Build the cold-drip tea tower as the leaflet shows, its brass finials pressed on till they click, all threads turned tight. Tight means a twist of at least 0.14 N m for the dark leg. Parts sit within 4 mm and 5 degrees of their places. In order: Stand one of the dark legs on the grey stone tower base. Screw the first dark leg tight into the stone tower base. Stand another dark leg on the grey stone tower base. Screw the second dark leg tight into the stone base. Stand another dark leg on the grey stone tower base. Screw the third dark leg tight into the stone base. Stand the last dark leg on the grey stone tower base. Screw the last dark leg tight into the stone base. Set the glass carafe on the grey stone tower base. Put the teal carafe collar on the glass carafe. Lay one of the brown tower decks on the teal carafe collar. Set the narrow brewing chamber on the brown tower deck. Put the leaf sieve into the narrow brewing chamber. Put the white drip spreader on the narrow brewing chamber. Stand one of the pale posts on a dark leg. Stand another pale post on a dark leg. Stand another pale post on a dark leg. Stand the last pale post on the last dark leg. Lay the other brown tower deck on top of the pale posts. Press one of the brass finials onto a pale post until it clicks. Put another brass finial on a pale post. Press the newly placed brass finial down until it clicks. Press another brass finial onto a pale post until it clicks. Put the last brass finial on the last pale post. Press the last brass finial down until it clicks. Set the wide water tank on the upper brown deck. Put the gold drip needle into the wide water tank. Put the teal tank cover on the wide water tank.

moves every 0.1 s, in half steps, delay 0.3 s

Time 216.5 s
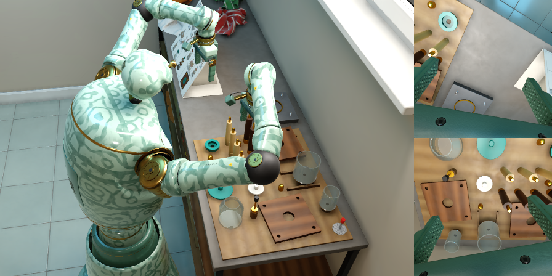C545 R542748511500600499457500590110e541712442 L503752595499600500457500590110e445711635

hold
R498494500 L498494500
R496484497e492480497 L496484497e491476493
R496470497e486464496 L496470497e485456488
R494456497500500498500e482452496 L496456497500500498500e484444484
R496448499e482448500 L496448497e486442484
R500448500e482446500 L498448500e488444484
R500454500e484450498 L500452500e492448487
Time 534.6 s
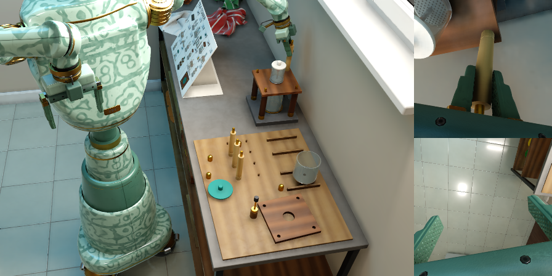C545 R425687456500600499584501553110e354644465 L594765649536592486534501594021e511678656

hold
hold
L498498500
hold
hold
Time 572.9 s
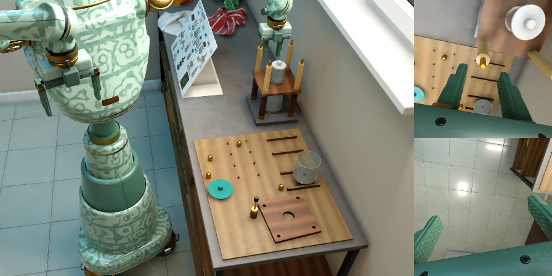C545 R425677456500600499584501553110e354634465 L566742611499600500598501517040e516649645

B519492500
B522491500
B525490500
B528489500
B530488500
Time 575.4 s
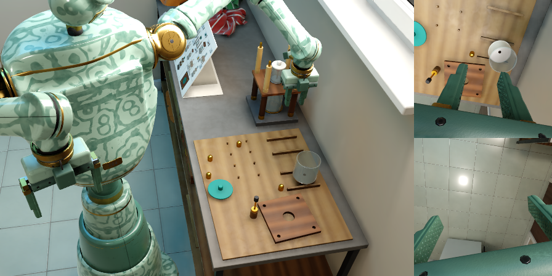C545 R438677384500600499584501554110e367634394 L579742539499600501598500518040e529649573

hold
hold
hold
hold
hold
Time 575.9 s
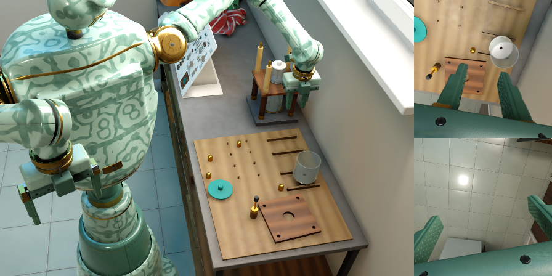C545 R438677382500600499584501554110e367634392 L579742537499600500598500517040e529649572

hold
hold
hold
hold
hold
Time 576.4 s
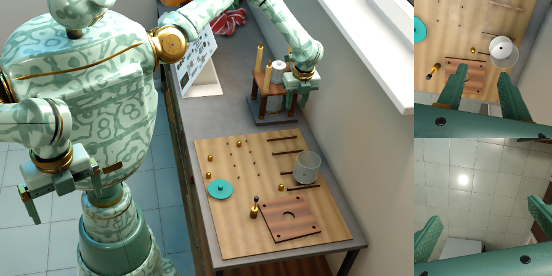C545 R438677382500600499584501554110e367634392 L579742537499600500598500517040e529649572

R500510500e500510500 L500508500e501504496
R500526500e500526498 L500524500e504514489
R500540500e501540496 L500540500e504526489
R500542498e499544496 L500544498e502532489
R500536500e500538498 L500536500e500530492
R499520502e500524498 L498520500e499518496
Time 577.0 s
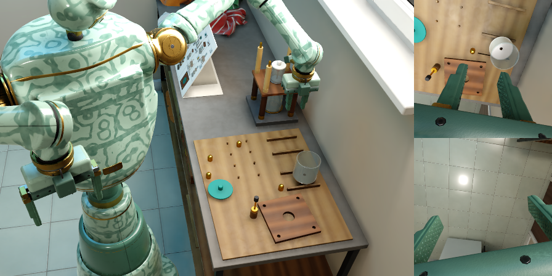C545 R439681382500600499584501554110e368638391 L579746537499600501598501518040e529652570

Le500504498
hold
hold
hold
L499506496500504500500
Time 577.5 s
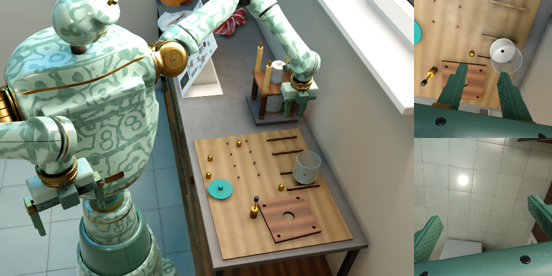C545 R439687382500600499584501554110e367644391 L579752537499600500598500518040e529656569

L498516492500510500500
R498500500 L498530482500520500500
L497542472500528500505
L498552464500534500500
L497556462500538500512
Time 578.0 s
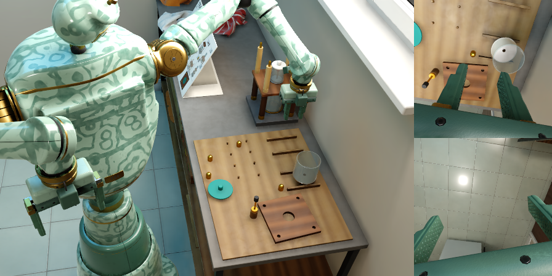C545 R438687382500600499584501554110e367644391 L579755535499600501599501510040e531658569

L497558462500540498500
L498556464500540498508
L498556464500538498500
L497558462500538500508
L497558462500538500500
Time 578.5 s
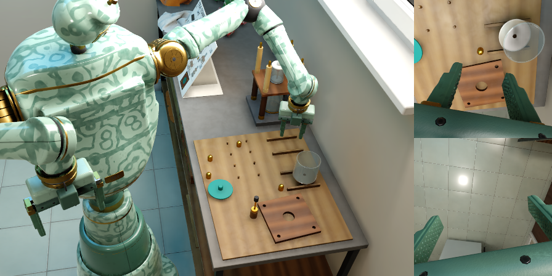C545 R438687382500600499584501554110e367644391 L579770526500600500597501477061e538670565

L495558462500540498509
L495556462500540498500
L495556462500538498504
L497556462500538498500
L497558462500538500500
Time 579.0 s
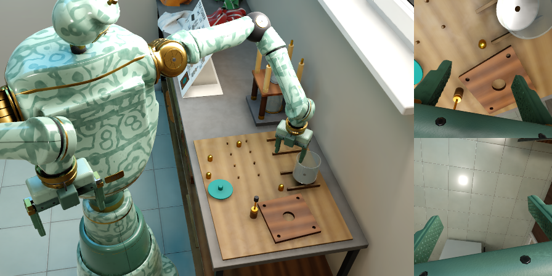C545 R438687382500600499584501554110e367644391 L578785516500600500583501444078e543685560

L497558462500540500500
L497556462500540498500
L497556462500538498500
L498556464500538498500
L498554466500536498500
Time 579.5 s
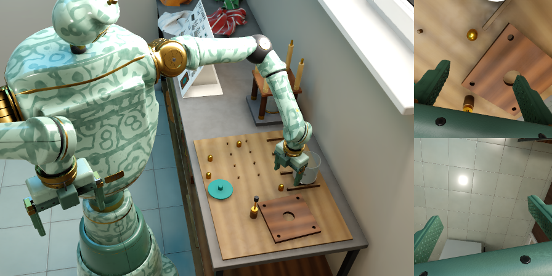C545 R439687382500600499584501554110e367644391 L577800506500600500558500419082e545701553

L497548468500532500500
L496534476500524500500
L499520486500514498500
L501508494500506498500
hold
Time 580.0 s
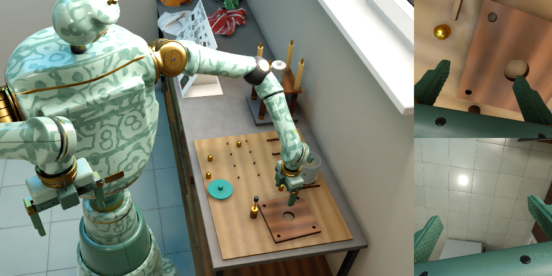C545 R439687382500600499584501554110e367644391 L576814497499600500532500405082e544714544

hold
L499512502500500500500
L499528502
L499542502500502502500
L500548502
L500540500500500500500
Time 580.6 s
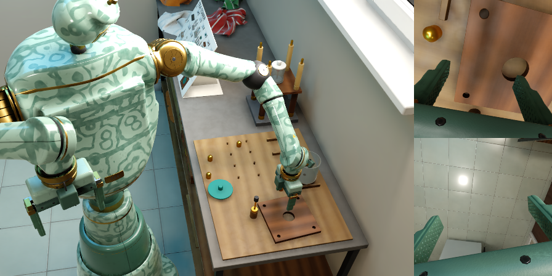C545 R438687382500600499584501554110e367644391 L576816497500600500529500404082e543717542

L500528500
L500514500
hold
hold
L500500502500500500470
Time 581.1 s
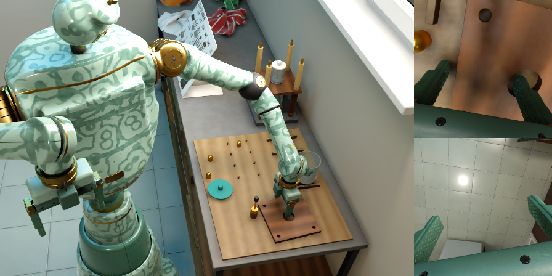C545 R438687382500600499584501554110e367644391 L576826497499600500529500404082e541723538

hold
L498500500
hold
hold
hold
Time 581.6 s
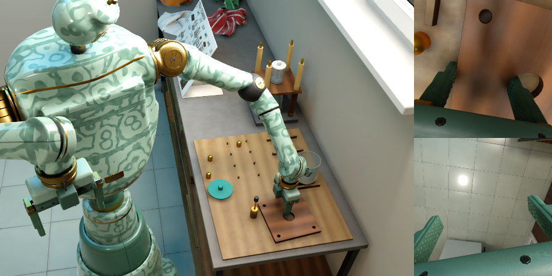C545 R438687382500600499584501554110e367644391 L576826497499600500529500404063e541723538

L500488500
L500474500
L502448500
L500424500
L500404500
L500398500
L500402500
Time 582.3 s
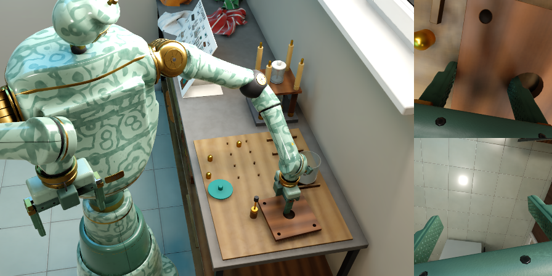C545 R439687382499600499584501554110e367644391 L576819497500600500528501404064e543717542

L500412500
L500434500
L498458500
hold
L500492500
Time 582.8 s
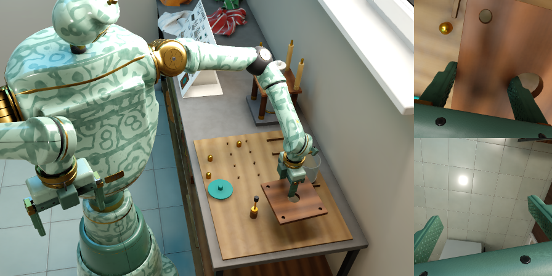C545 R439687382499600499584501554110e367644391 L576796497500600500528501404064e546702550

hold
hold
L500498500
B496501500
B490504500
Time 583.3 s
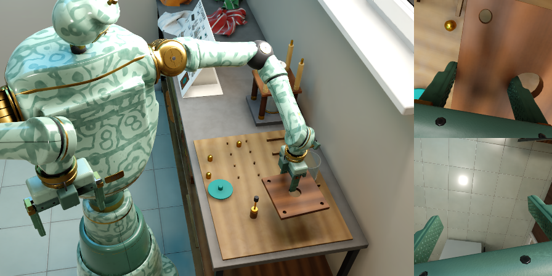C545 R439687382500600499584501554110e367644391 L576792497499600501528501404064e546701551

B483507500
L499498504498500499500 B476510500
L499498504 B469512500
B463514500
B458516500
B454518500
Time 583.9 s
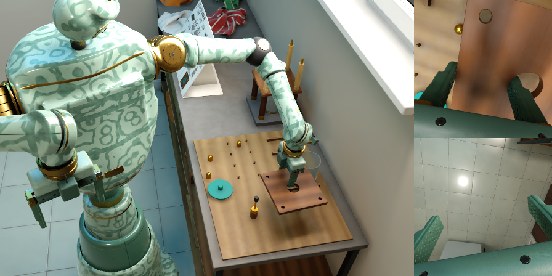C545 R437687390499600499584501554110e365644401 L575793505499600500528500404064e544701561

B450519500
B448520500
B447520500
B447520500
B449520500
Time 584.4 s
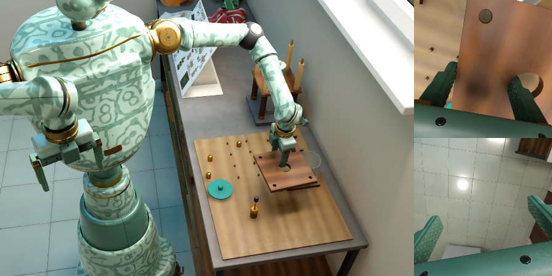C545 R432687415499600499584501554110e360644427 L570793530499600500528500404064e539701587

B451519500
B454518500
B458516500
B464514500
B470512500
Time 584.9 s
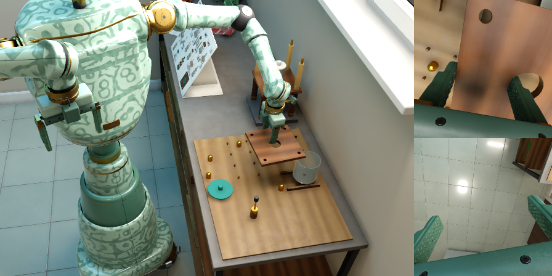C545 R427687443500600499584501554110e355644454 L564792558499600500528500404064e533701614

B476509500
B483506500
B491503500
hold
hold
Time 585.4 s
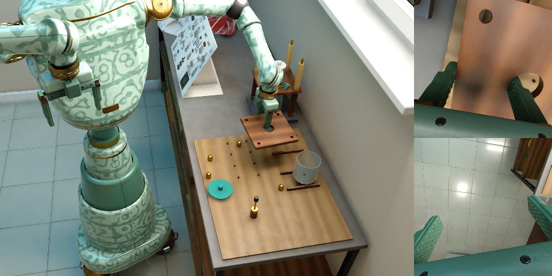C545 R423687460500600499584501554110e352644470 L561793575499600500528500404064e530701630

hold
hold
hold
hold
hold
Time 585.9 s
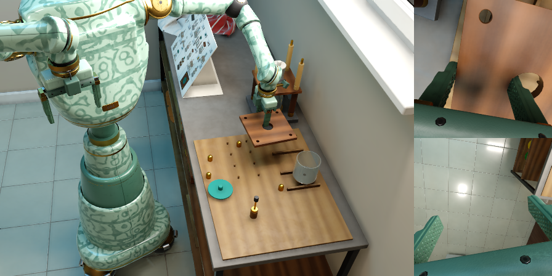C545 R423687461500600499584501554110e352644470 L561793576499600500528500404064e530701630

L499486502500498500500
L499470506500496500500
L499442515498492500500
L496420519498488500500
L497400523500484500500
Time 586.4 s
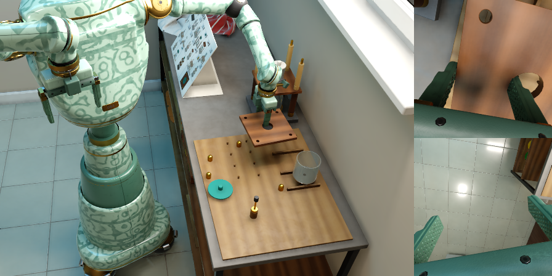C545 R423687461499600499584501554110e352644470 L561791577500600501529501404064e530699631

L498394525500484500500
L498388525498484500500
L496388528499482502500
L496386528500482502500
L499390529500482500500
